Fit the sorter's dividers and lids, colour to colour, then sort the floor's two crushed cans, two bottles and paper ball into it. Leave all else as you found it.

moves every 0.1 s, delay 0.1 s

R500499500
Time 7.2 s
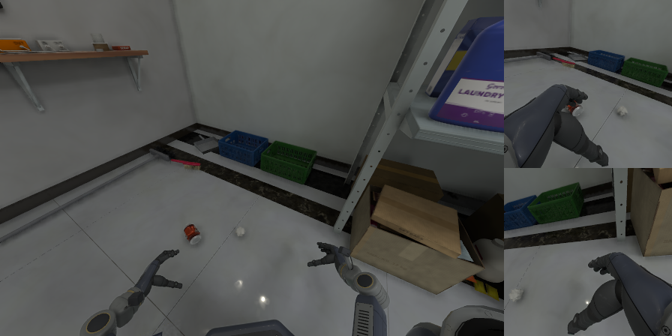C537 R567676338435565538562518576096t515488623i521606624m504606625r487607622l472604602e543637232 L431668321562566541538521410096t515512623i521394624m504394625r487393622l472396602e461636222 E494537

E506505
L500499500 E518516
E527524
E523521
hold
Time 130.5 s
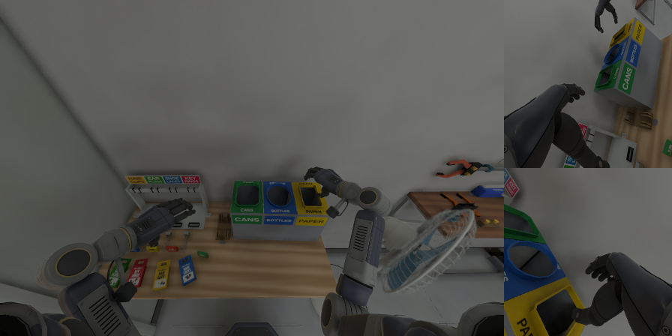C542 R563627362492588548450455574066t515506624i521587625m504588625r487588622l472589609e556634261 L441620317500588547429533438096t515522618i521384618m504384619r487383616l472386595e452636237 E500542

R498492448500494495500
R497493449500494495500
R497494450499494494500
R498494452499494495500
R498494455500494495500
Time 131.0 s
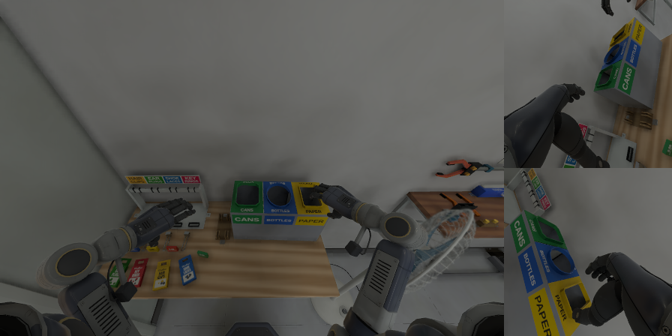C542 R561622335497588547437462568066t515506624i521587625m504588625r487588622l472589609e553637247 L441620317500588547429533438096t515522618i521384618m504384619r487383616l472386595e452637238 E500542

R498495461500495496500
R498496468499497497500
R499498482499498498500
R500499494
hold
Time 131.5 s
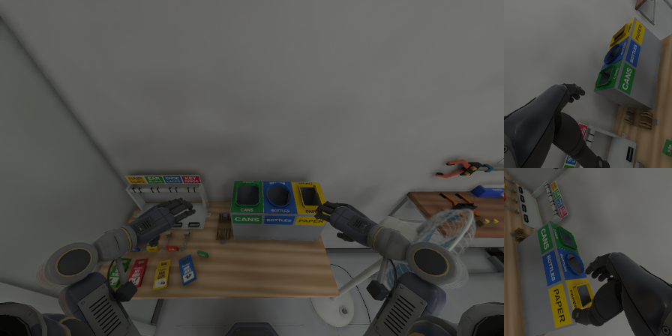C542 R561620317500588547430466563066t515506624i521587625m504588625r487588622l472589609e549637238 L441620317500588547429533438096t515522618i521384618m504384619r487383616l472386595e452637238 E500542

hold
hold
hold
B498501497
R500500499 B490506487
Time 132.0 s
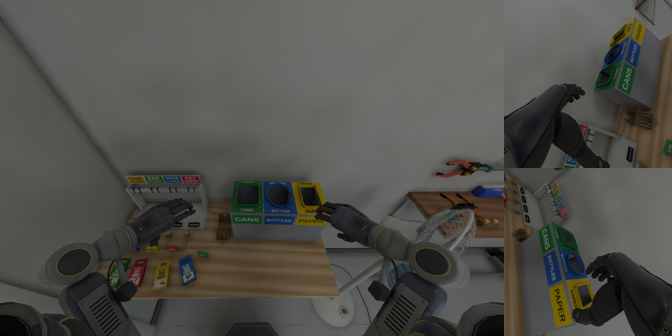C542 R561620317500588547430467563066t515506624i521587625m504588625r487588622l472589609e549637238 L441620317500588547429533438096t515522618i521384618m504384619r487383616l472386595e452637238 E500542

B480512473
B470518459
B462524447
B456529438
B452532432
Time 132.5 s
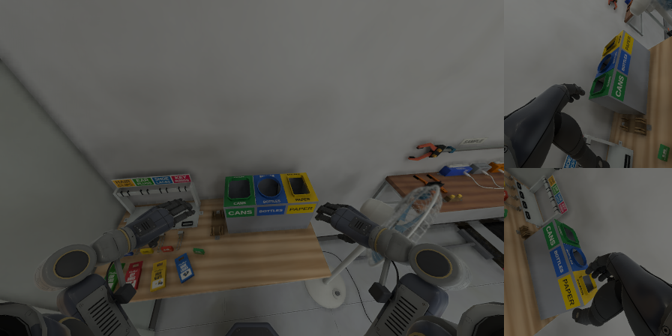C542 R560620316500589547430467563066t515506624i521587625m504588625r487588622l472589609e548636236 L440620316499588547429532438096t515522618i521384618m504384619r487383616l472386595e451636236 E500542

B450533430
B450533429
B452532432
B456529438
B462524446
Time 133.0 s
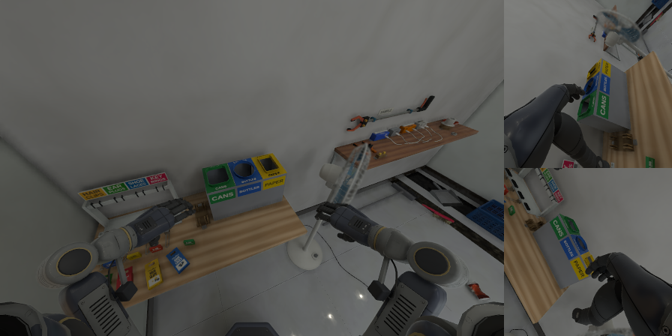C542 R561620317500588547430467563066t515506624i521587625m504588625r487588622l472589609e549637238 L441620318500588547429533438096t515522618i521384618m504384619r487383616l472386595e452637238 E500542

B470519457
B479513470
B489507484
B497501494
B502497493
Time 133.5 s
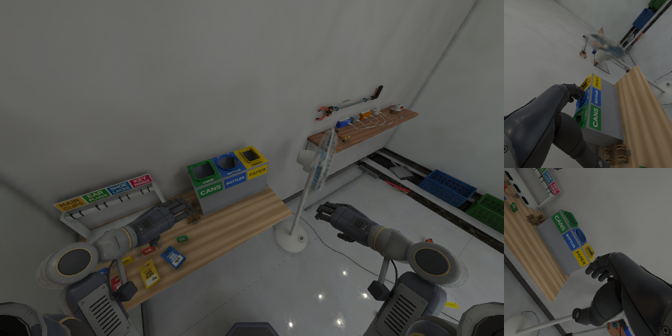C542 R561619318500588547430466563066t515506624i521587625m504588625r487588622l472589609e550637240 L441620318500588547429533438096t515522618i521384618m504384619r487383616l472386595e453637239 E500542

B504493485
B505490476
B506487468
B507485461
B509482454
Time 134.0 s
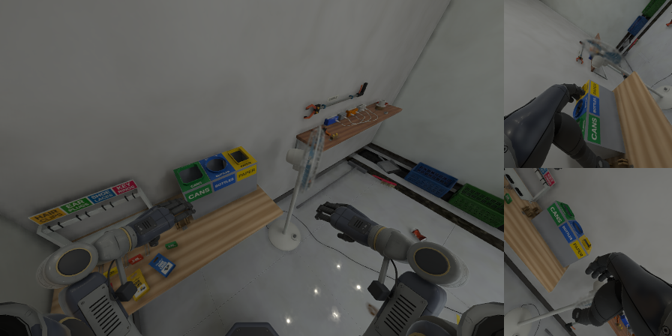C542 R561620317500588547430467563066t515506624i521587625m504588625r487588622l472589609e550637238 L441621317500588547429533438096t515522618i521384618m504384619r487383616l472386595e452637237 E500542

B510479447
B511477441
B512475436
B513473431
B513471427
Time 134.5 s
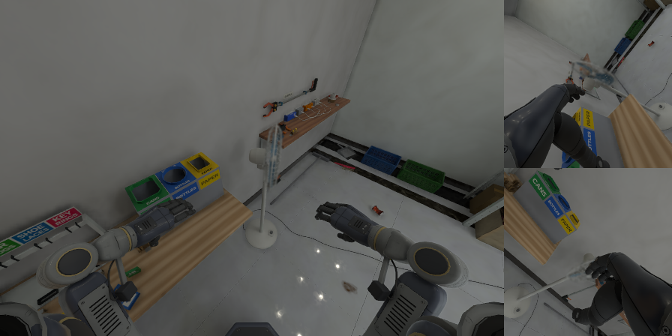C542 R561620317500588547430467563066t515506624i521587625m504588625r487588622l472589609e550637238 L441621317500588547429533438096t515522618i521384618m504384619r487383616l472386595e452636237 E500542

B513469424
B514468421
B514468420
B514468419
B515468420
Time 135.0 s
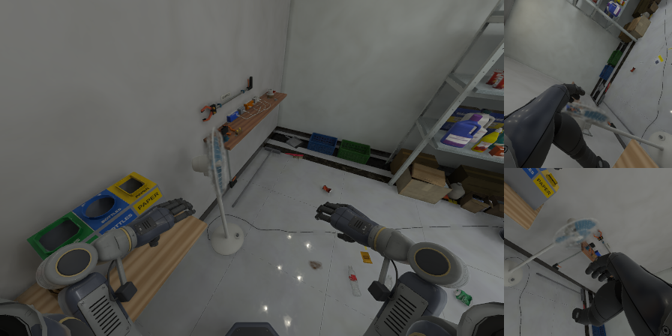C542 R561620317500588547430467563066t515506624i521587625m504588625r487588622l472589609e549637237 L441620317500588547429533438096t515522618i521384618m504384619r487383616l472386595e452636237 E500542

B515469421
B514469422
B513470425
B513471429
B512473433
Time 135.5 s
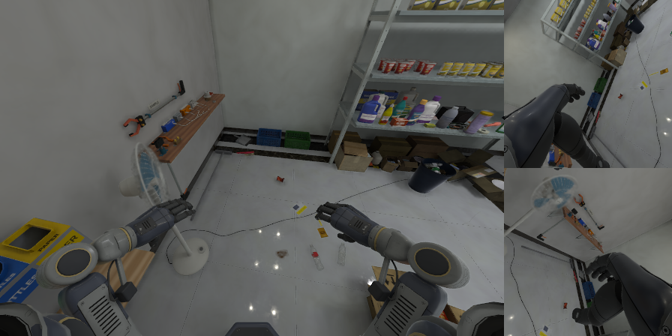C542 R561620317500588547430467563066t515506624i521587625m504588625r487588622l472589609e549637237 L441621317500588547429532438096t515522618i521384618m504384619r487383616l472386595e452636237 E500542

B511475437
B510478443
B510481449
B509483456
B507486464
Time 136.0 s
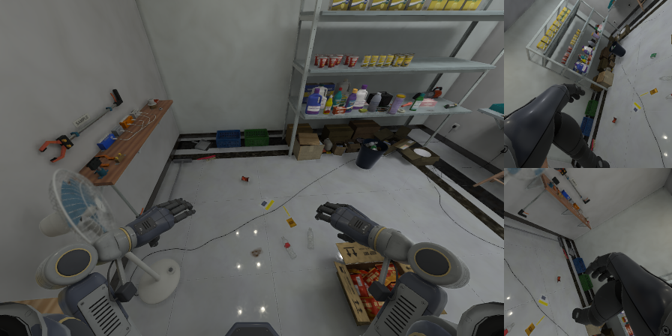C542 R561620317500588547430467563066t515506624i521587625m504588625r487588622l472589609e549637237 L440620317499588547429532438096t515522618i521384618m504384619r487383616l472386595e451636237 E500542

B505489471
B504492479
B503495487
B502498494
B502502495
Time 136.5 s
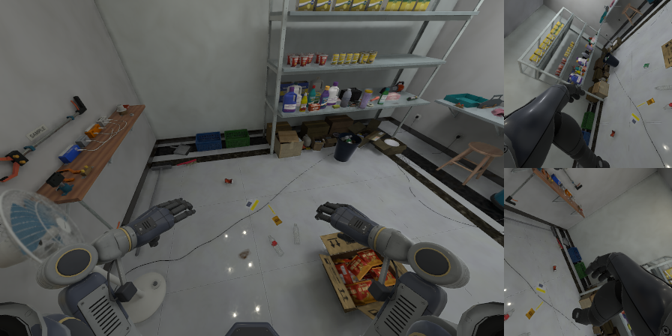C542 R561620317500588547430466563066t515506624i521587625m504588625r487588622l472589609e549637238 L440620317499588547429532438096t515522618i521384618m504384619r487383616l472386595e451637237 E500542

B505508488
B510514478
B515519469
B518523461
B522527453
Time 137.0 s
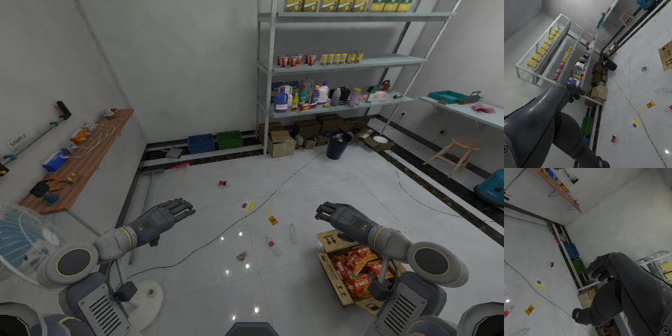C542 R560620318500588547430466563066t515506624i521587625m504588625r487588622l472589609e549637239 L440620318500588547429533438096t515522618i521384618m504384619r487383616l472386595e451637239 E500542

B525532446
B528536440
B531538434
B534540429
B536543426
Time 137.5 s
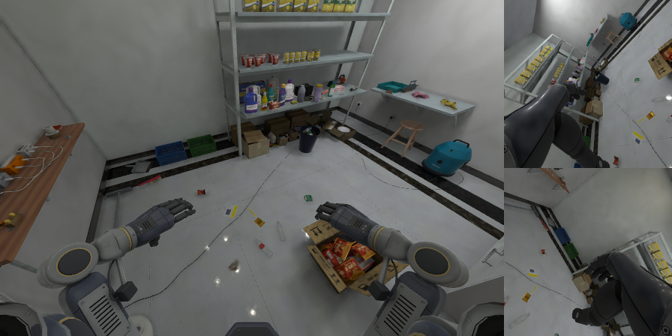C542 R561620317500588547430466563066t515506624i521587625m504588625r487588622l472589609e549637239 L441620318500588547429533438096t515522618i521384618m504384619r487383616l472386595e452637238 E500542

B537545423
B538545421
B539545420
B538545421
B537545423
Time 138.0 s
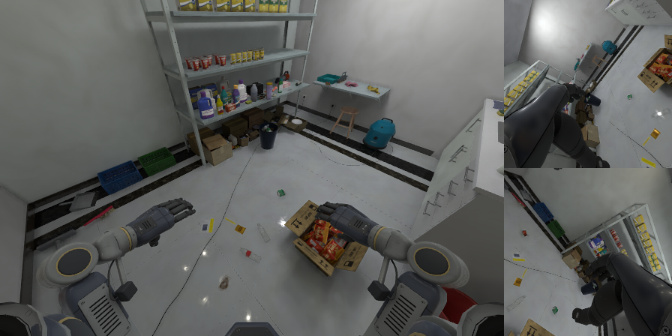C542 R561620317500588547430467563066t515506624i521587625m504588625r487588622l472589609e550637238 L441620318500588547429533438096t515522618i521384618m504384619r487383616l472386595e452637238 E500542

B536543425
B534541428
B532539433
B529536439
B526532445
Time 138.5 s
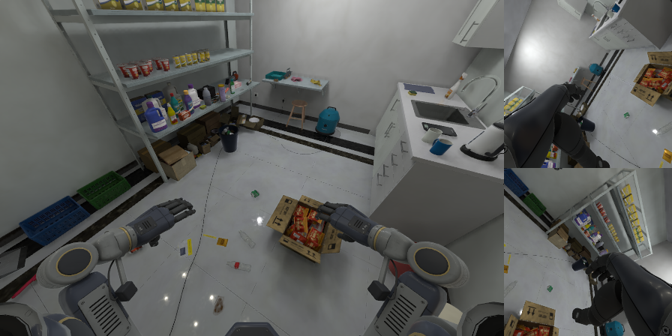C542 R561620317500588547430467563066t515506624i521587625m504588625r487588622l472589609e550637238 L441621317500588547429533438096t515522618i521384618m504384619r487383616l472386595e452637238 E500542

B522528451
B519524459
B515520467
B511515476
B507509485
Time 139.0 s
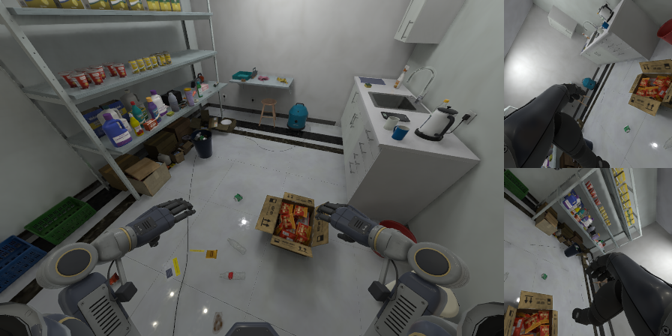C542 R561620317500588547430467563066t515506624i521587625m504588625r487588622l472589609e550637237 L441621317500588547429533438096t515522618i521384618m504384619r487383616l472386595e453636237 E500542

B503503493
hold
hold
hold
hold
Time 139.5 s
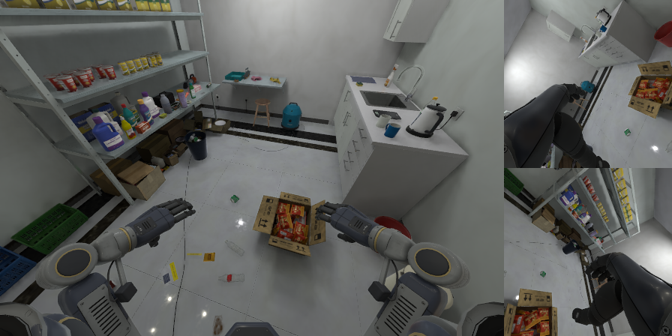C542 R561620317500588547430467563066t515506624i521587625m504588625r487588622l472589609e549637238 L441620317500588547429533438096t515522618i521384618m504384619r487383616l472386595e452636238 E500542

hold
hold
hold
hold
hold
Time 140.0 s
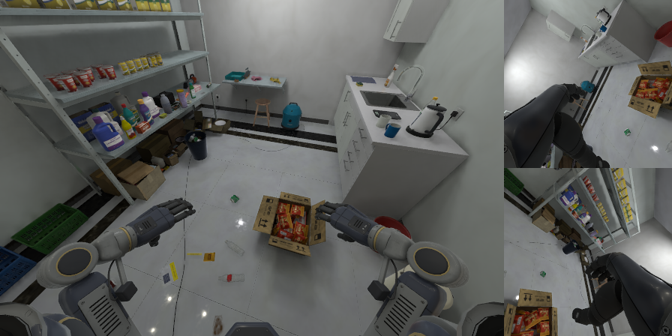C542 R561620317500588547430467563066t515506624i521587625m504588625r487588622l472589609e550637238 L441621317500588547429533438096t515522618i521384618m504384619r487383616l472386595e452636237 E500542

R500501499 L500501499
R500504499e500505500 L500504499e500505500
R500508499e501509501 L500508499e499509501
R500511499e501512502 L500511499e499512501
R499513499e500515501 L500514499e499515501
